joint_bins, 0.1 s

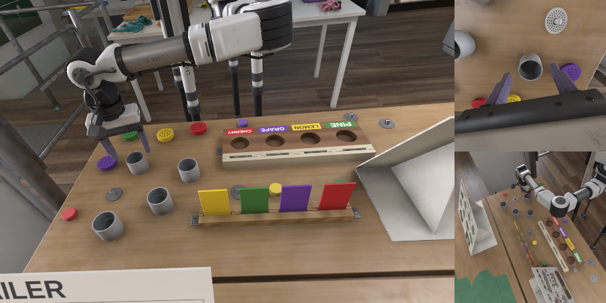R joints 4 100 93 104 80 85 79, 511 -414 71, -1 0 -100, -11 -99 0, 72. Torso joints 629. Base. Camera 1045 -323 478, -70 22 -68, 38 92 -9

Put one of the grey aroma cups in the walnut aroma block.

128 126 130 129 131 126 127 167 128 128 128 128
